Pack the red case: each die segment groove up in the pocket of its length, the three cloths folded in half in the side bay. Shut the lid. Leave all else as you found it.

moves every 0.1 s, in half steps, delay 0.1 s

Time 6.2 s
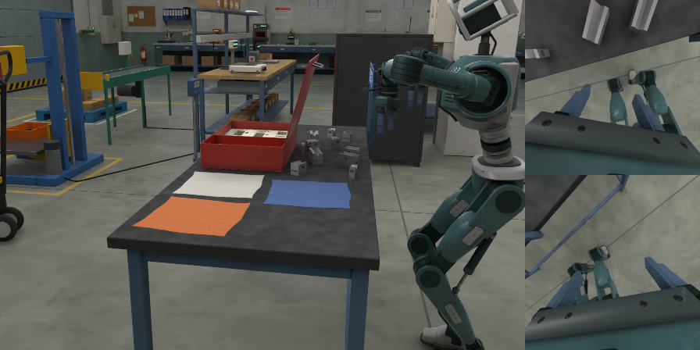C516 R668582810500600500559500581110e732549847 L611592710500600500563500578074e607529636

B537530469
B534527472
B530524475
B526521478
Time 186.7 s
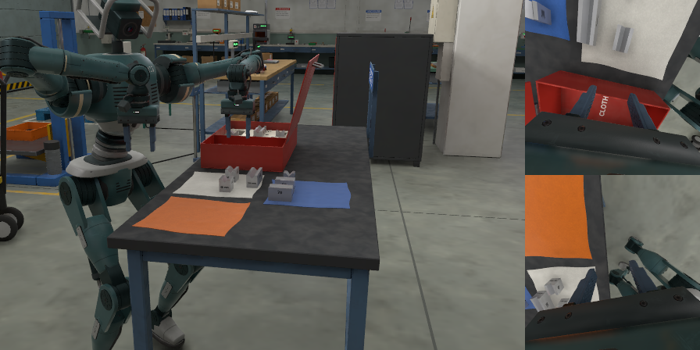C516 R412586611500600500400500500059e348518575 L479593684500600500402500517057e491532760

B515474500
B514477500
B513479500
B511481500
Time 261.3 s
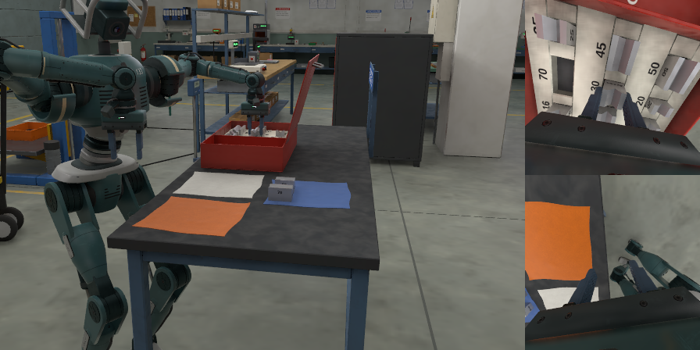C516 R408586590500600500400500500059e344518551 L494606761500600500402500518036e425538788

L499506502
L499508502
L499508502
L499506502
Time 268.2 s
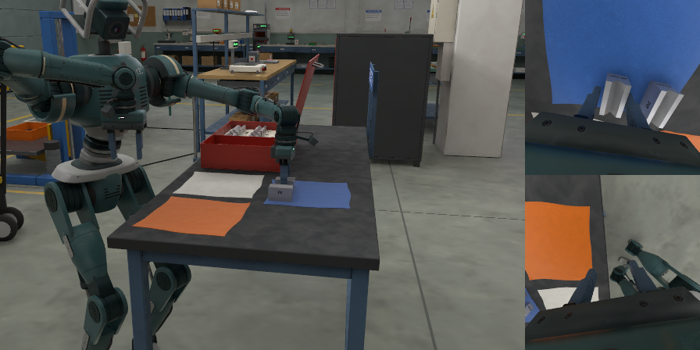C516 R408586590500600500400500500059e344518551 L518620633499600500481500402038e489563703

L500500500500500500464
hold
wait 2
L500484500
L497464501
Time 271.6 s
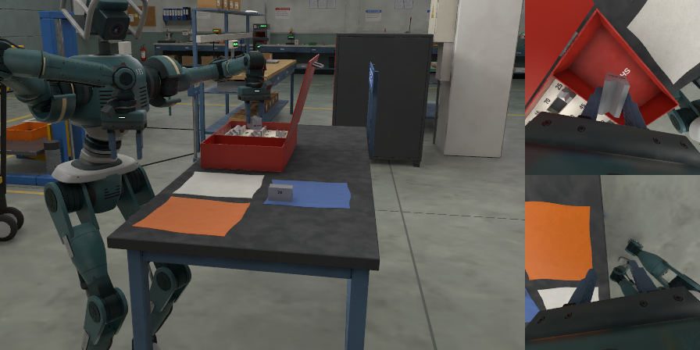C516 R408586590500600500400500500059e343518552 L494584711500600500406500467036e459542775

L515494575500528500500
L515496575500526500500
L515496575500524500500
L519496576500522500500
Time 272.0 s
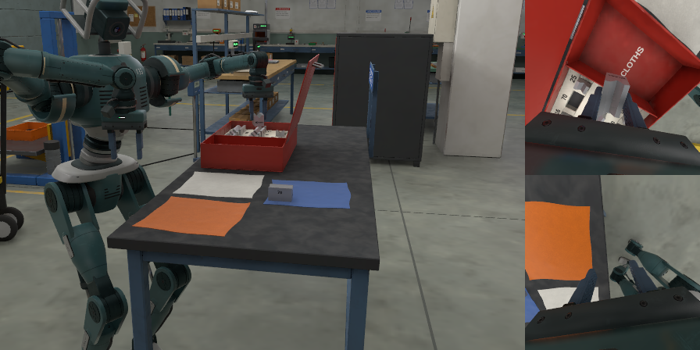C516 R408586590500600500400500500059e343518552 L497584727500600500401500486036e447540781

L522496573503516499500
L525496572503512499500
L526496570500510500500
L526496570500510500500e484504506
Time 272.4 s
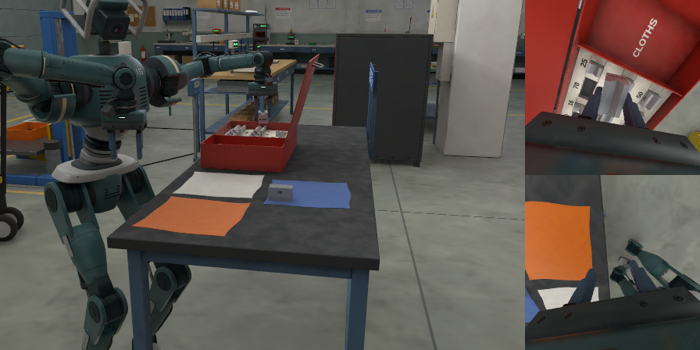C516 R408586590500600500400500500059e344518552 L502584743500600500400500497036e440538784

L526496570501510498500
L527494571501508498500
L525496572500508500500
L526496570502510501500
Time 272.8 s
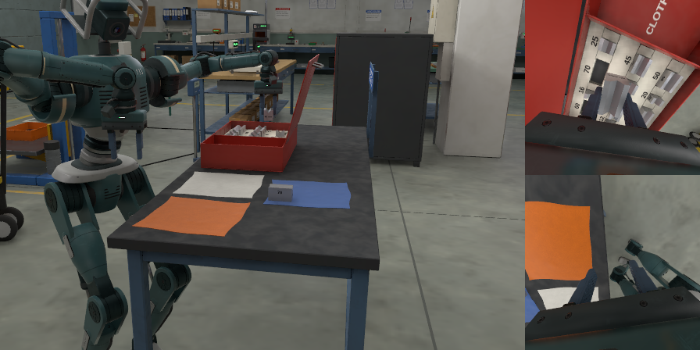C516 R408586590500600500400500500059e343518552 L507584759500600500400500504036e438538785

L526496570503510499500
L528496569501510498500
L527496571500510500500
L526498570500510500500
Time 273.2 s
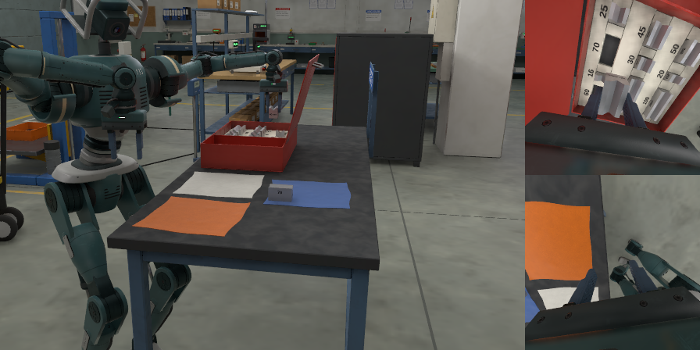C516 R408586590500600500400500500059e343518552 L512584772500600500401500511036e439538784

L525506566501508498500
L527518558501508498500
L525538537
L523556517
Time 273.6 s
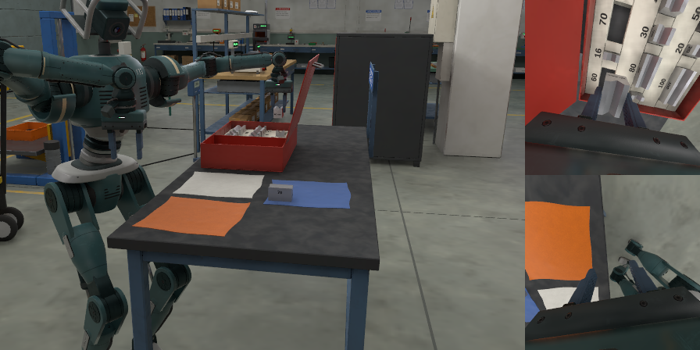C516 R408586590500600500400500500059e343518552 L519588788500600500402500518036e443539783

L516556503
L512544499
L506530496
L503518497
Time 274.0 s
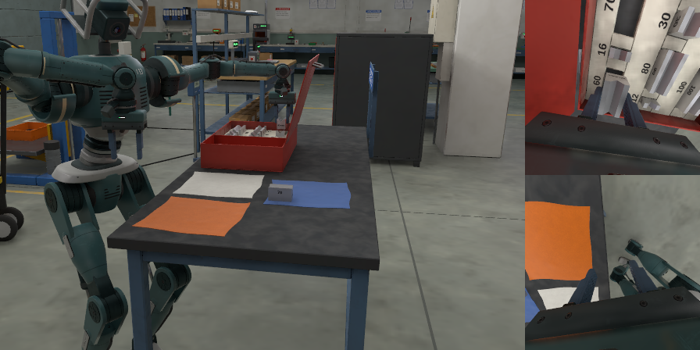C516 R408586590500600500400500500059e343518552 L522600789500600500402500518036e447540781

L501506498
L500498500
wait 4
L499494497
hold
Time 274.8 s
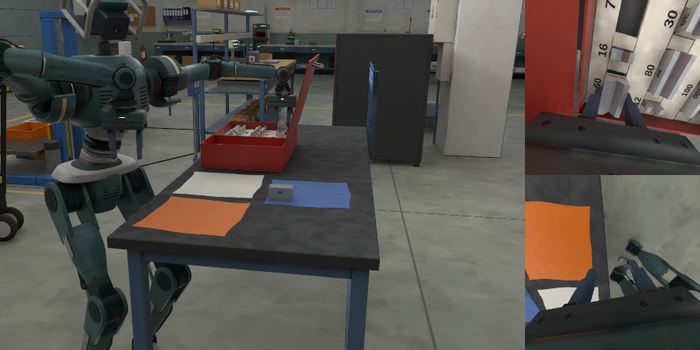C516 R408586590500600500400500500059e343518552 L523602789500600500402500518036e448541781

hold
hold
L498498499
L498500499
L498502499
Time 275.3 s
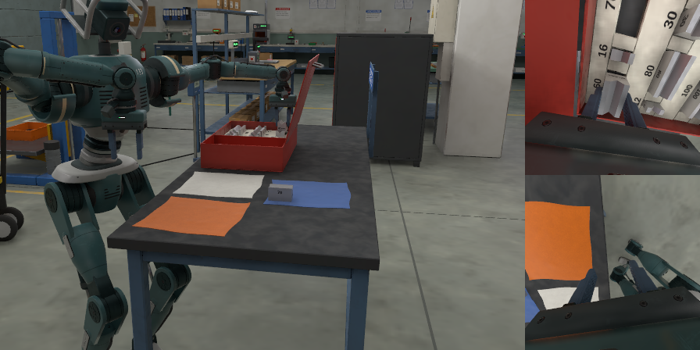C516 R408586590500600500400500500059e343518552 L522602788500600500402500518036e448541781

L498504499
L498506499
L498506499
L498504499
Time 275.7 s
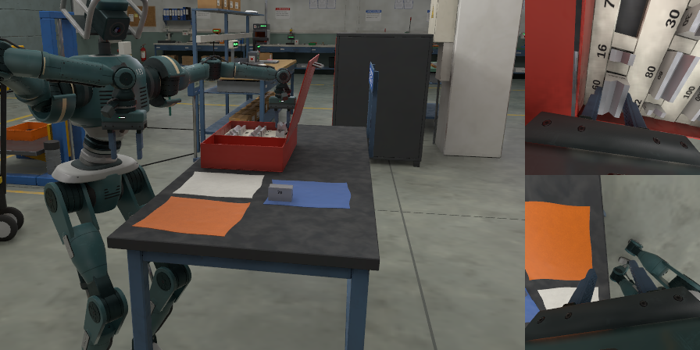C516 R408586590500600500400500500059e343518552 L522604788500600500402500518036e447541781

L501502498
L501502498
L500500500
hold
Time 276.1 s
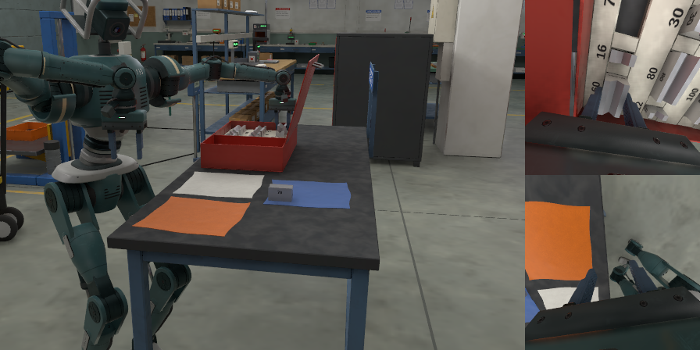C516 R408586590500600500400500500059e343518552 L522605788500600500402500518036e448541781

L498496499
hold
hold
L500496500
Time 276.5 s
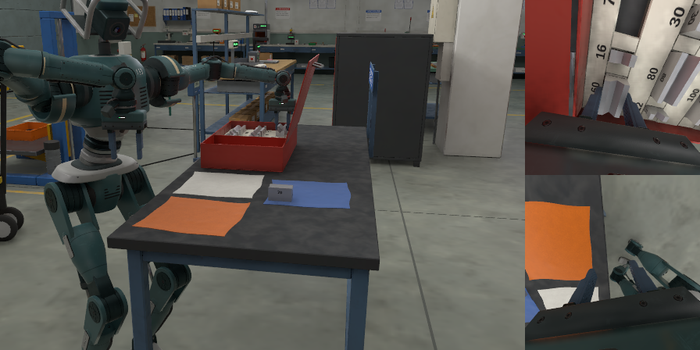C516 R408586590500600500400500500059e343518552 L522606788500600500402500518036e448541781

L500498500
L500502500
L498504499
L498504499
L500502500
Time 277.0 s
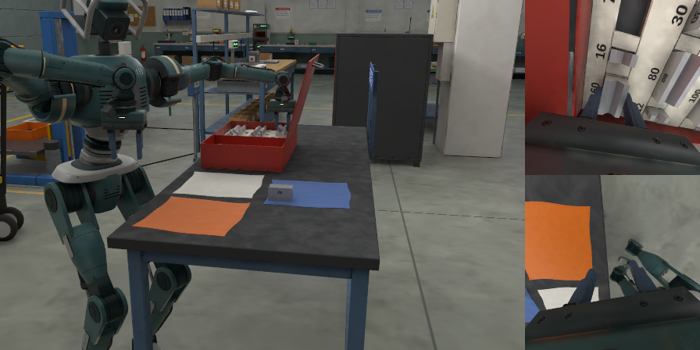C516 R408586590500600500400500500059e343518552 L522607788500600500402500518036e448541781

L500502500
L499502497
hold
hold
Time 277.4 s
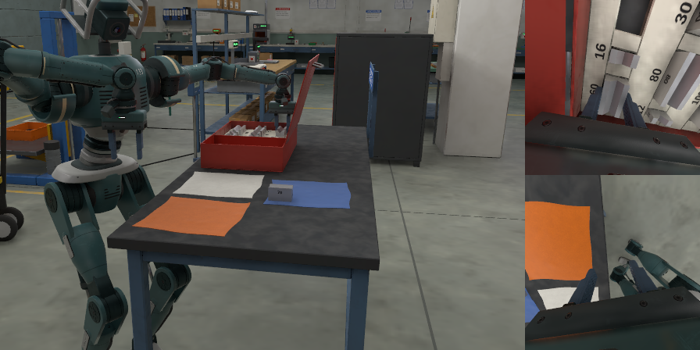C516 R408586590500600500400500500059e343518552 L522609788500600500402500518036e448541781

hold
L500498500502500501512
hold
hold
hold
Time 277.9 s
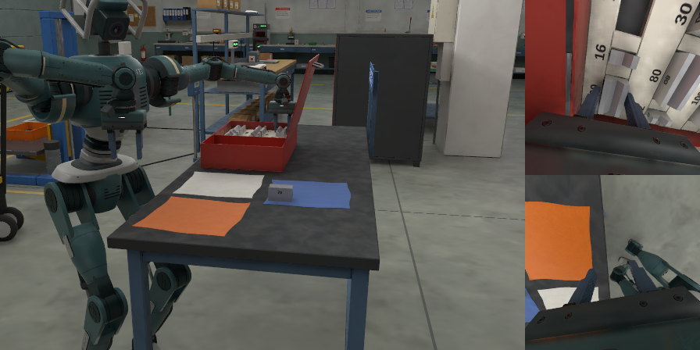C516 R408586590500600500400500500059e343518552 L522609788500600501402500518048e448541781

hold
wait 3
L499502502
hold
hold
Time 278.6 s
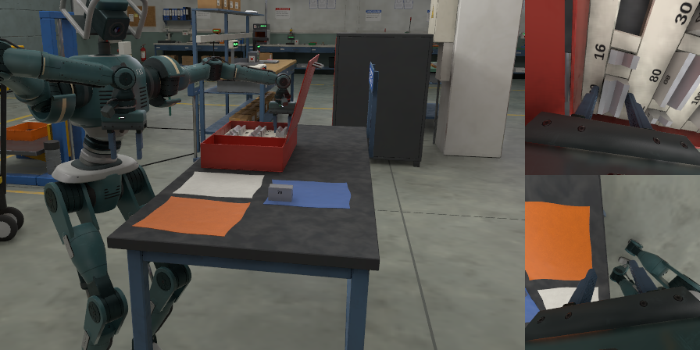C516 R408586590500600500400500500059e343518552 L522609788500600501402500518048e448541781

hold
L496478500
L490454502e483500508
L482428496
L475418482500498500503
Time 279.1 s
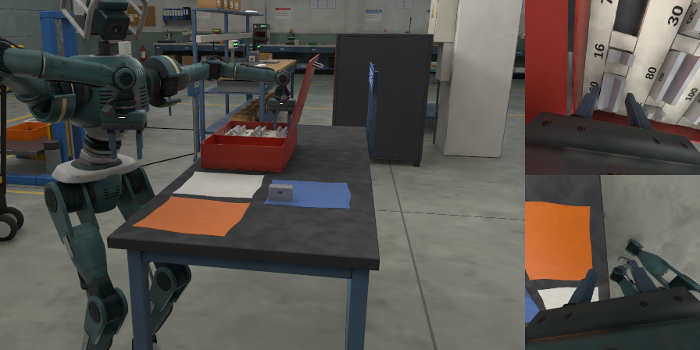C516 R408586590500600500400500500059e344518552 L521604788500600501402500518048e447541782

L467438450502492501500
L465466421500484500504
L465486406499482502500
L465494401499482502500
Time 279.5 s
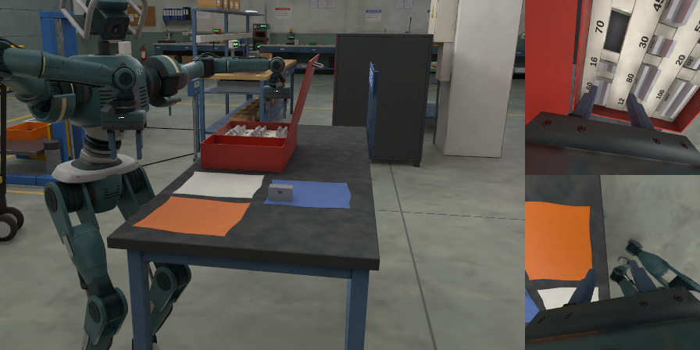C516 R408586590500600500400500500059e344518552 L515592779500600502401500512052e440539784

L465498397497482501500e492504503
L465498397497480501504
L467498398497480501500
L467498398497482501500
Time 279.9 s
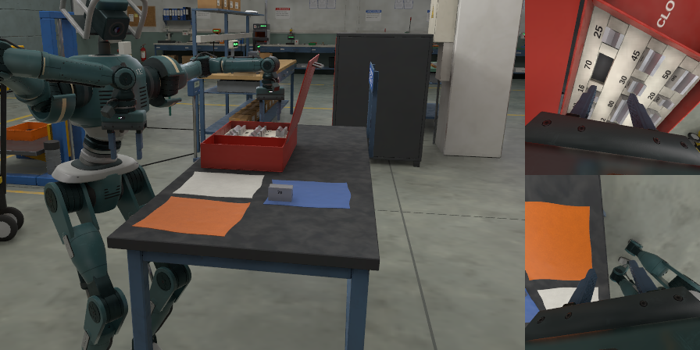C516 R408586590500600500400500500059e344518552 L508590758500600501400500498056e438539785

L464498399498482499500
L464498399500482500503
L467498398499482502500
L470498399497482501500e552514477
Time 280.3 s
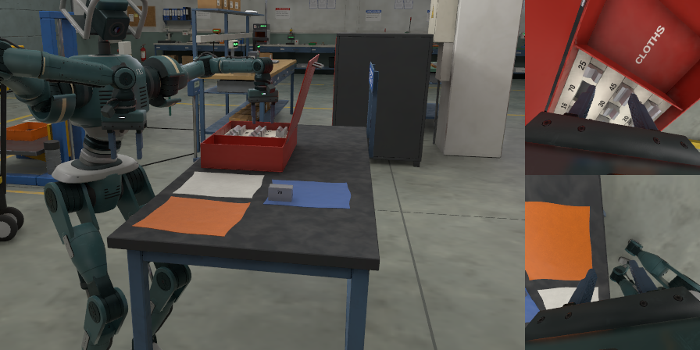C516 R408586590500600500400500500059e344518552 L500590736500600501401501485059e442538783

L473500398497478501500e558518473
L478500396497474501500e569520463
L483504396499470502500
L489506397500470500500
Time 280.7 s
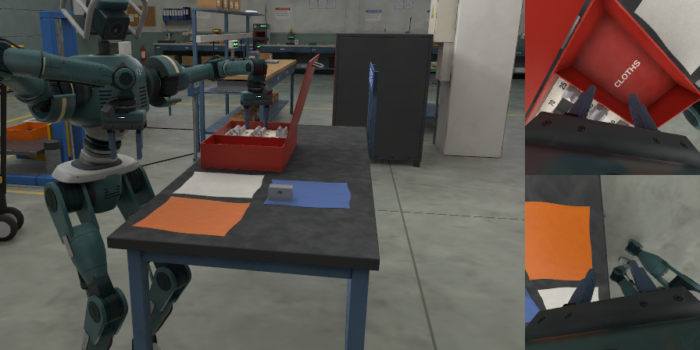C516 R408586590500600500400500500059e344518552 L495590714500600501405500470059e455542777

L490508395500468500500
L489508392498468499500
L490506395498468499500
L491506397497468501500
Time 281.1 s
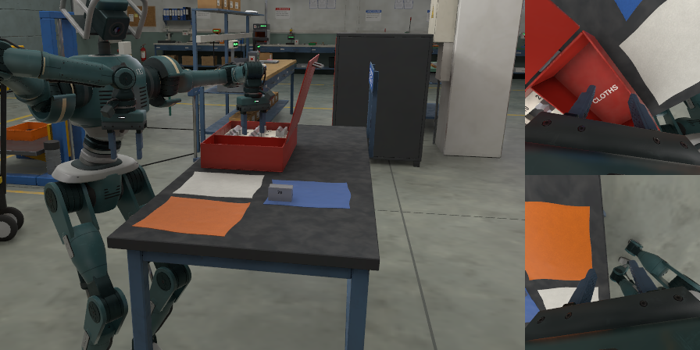C516 R408586590500600500400500500059e344518552 L492591692500600501414500449059e472547763

L490506395499468502500e558518403
L488506394500468500500e552510398
L490506395500468500500
L489506397498468499500
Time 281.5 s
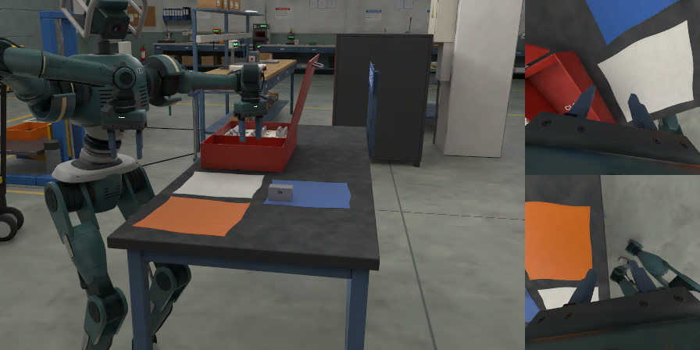C516 R408586590500600500400500500059e344518551 L490592669500600501428500430059e485551742

L490506395498470499500
L493508394500470500500
L502510398499468502500
L517514403498468499500
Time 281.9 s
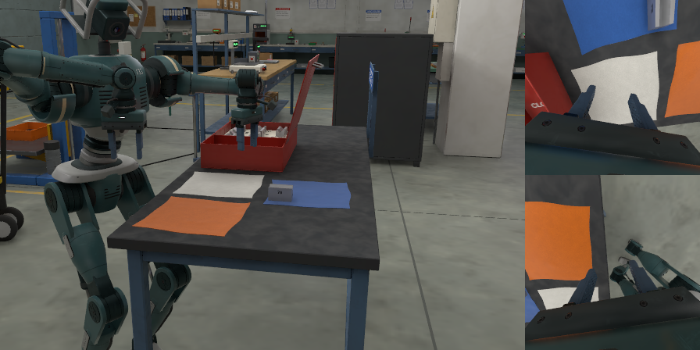C516 R408586590500600500400500500059e344518552 L488594647500600501446501416059e491554720

L543520414498472499500
L564526426498476499500
L576530433498476499500
L578530438498478499500
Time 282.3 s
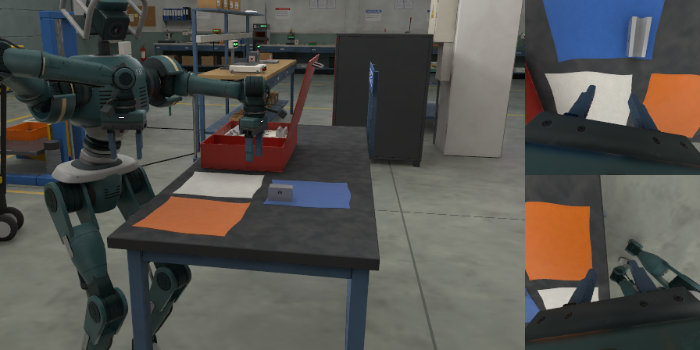C516 R408586590500600500400500500059e344518552 L496598628499600501465501406059e491556701

L569526448498482499500
L557520460498484499500e486492448
L543516473499488497500
L530510483499494497500
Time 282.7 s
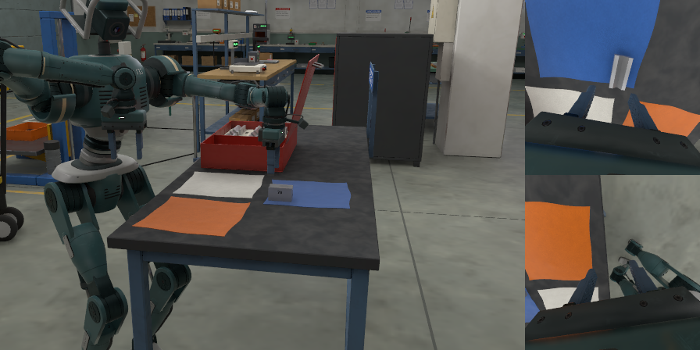C516 R408586590500600500400500500059e344518552 L510604616499600501479501402059e487556687

L517506492498498499500
hold
hold
L502500501
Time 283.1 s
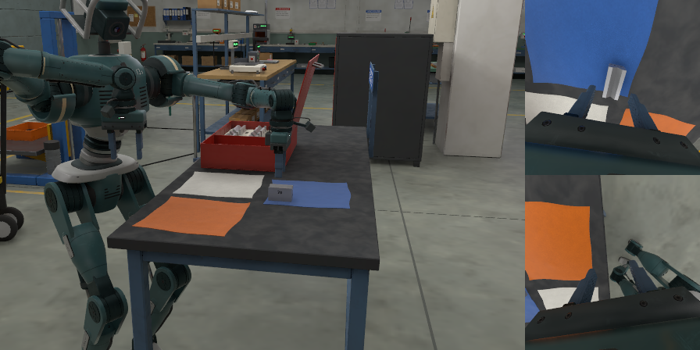C516 R408586590500600500400500500059e344518552 L514605614500600500482500402059e486555683

hold
L500502500
L500512500
L500524500
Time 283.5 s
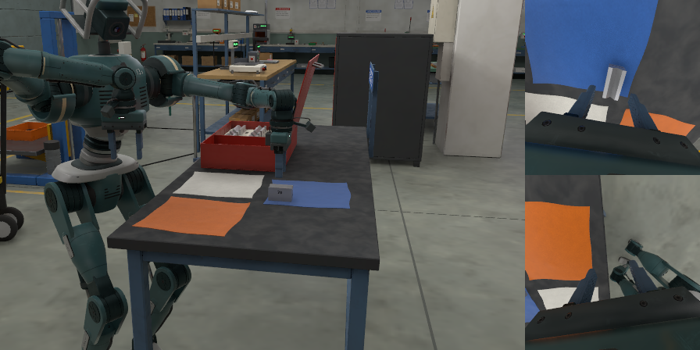C516 R408586590500600500400500500059e344518552 L514605614500600500482500402059e486555684

L501540498
L501550498
L503548499
L503538499
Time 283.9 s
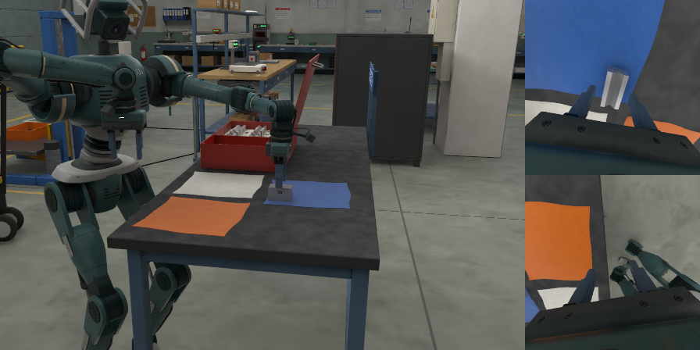C516 R408586590500600500400500500059e344518552 L514614614500600500482500402059e486559683

L501526498
L498518499
L500510500
hold
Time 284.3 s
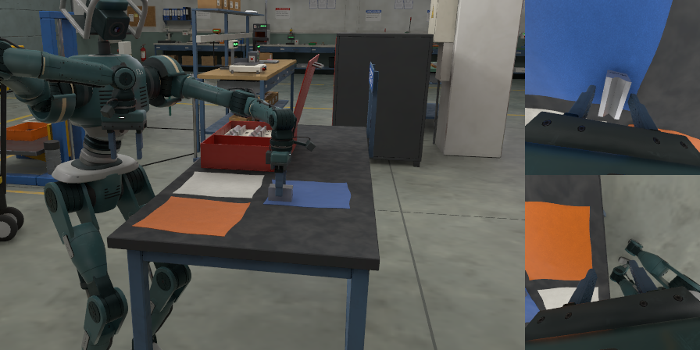C516 R408586590500600500400500500059e344518552 L514619613500600500482500402059e485562683

hold
L500500500500502500460
L500500500500502500460
L500500500500500500460
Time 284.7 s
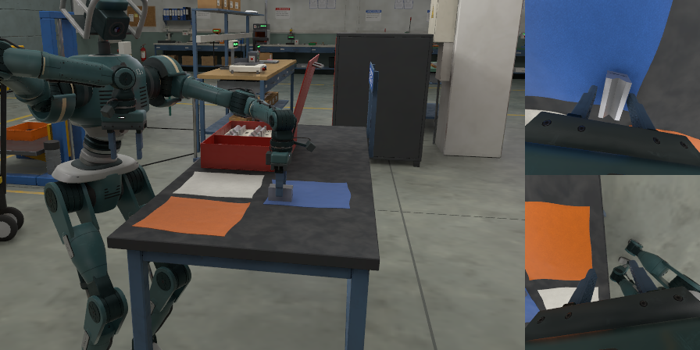C516 R408586590500600500400500500059e344518552 L514620614500600500481500402050e485562683

L500500500500498500460
L500500500501500498464
hold
L500500500500500500500
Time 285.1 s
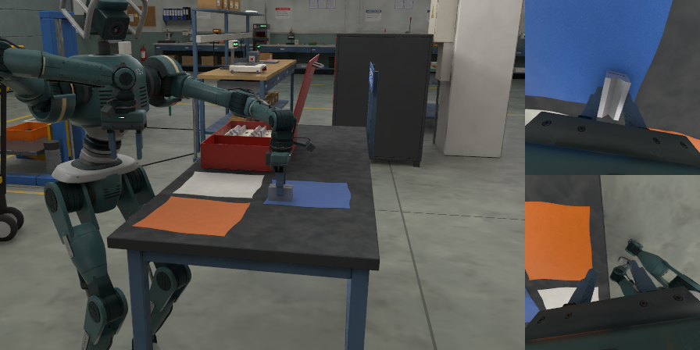C516 R408586590500600500400500500059e344518552 L514620613500600500482500402036e485562682

hold
hold
L499484502
L497464501
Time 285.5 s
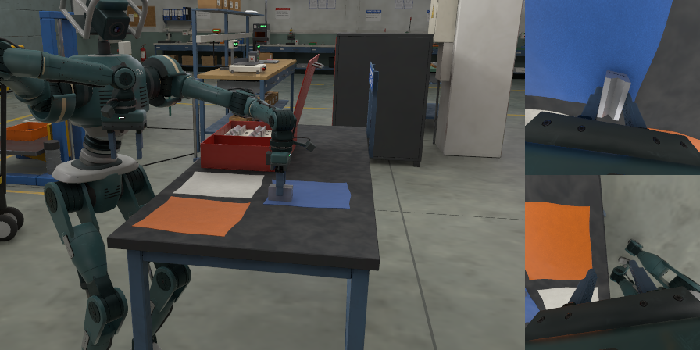C516 R408586590500600500400500500059e344518552 L514620613500600500482500402036e485562682

L496438500
L490418502e510462507
L483418514500504500500e514462524
L474428528500510500500e517472536
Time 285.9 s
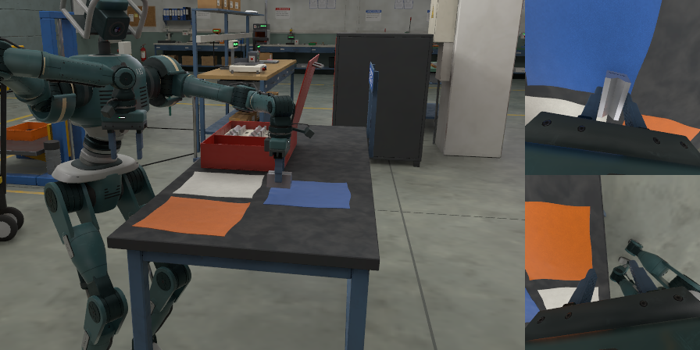C516 R408586590500600500400500500059e344518552 L513607614500600500481500402036e486558684

L463448543500514500500e518486552
L458458551500518500500e517492560
L456466555500518500500e514494561
L454468554500518500500e511494560
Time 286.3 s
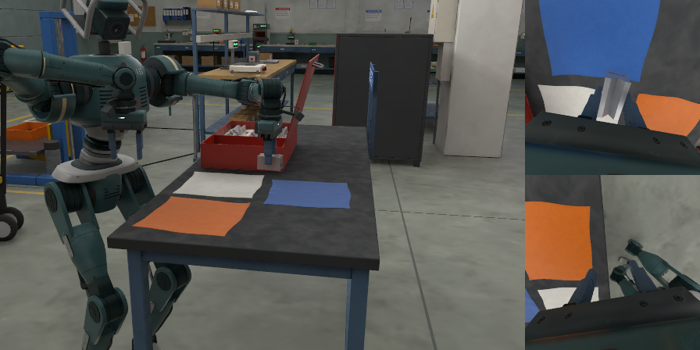C516 R408586590500600500400500500059e344518552 L505597623500600500471500404036e490554694

L453470556500520500500e508494561
L453468556500520500500e506494555
L453468556502518501500e503494556
L453468556500518500500e501492551
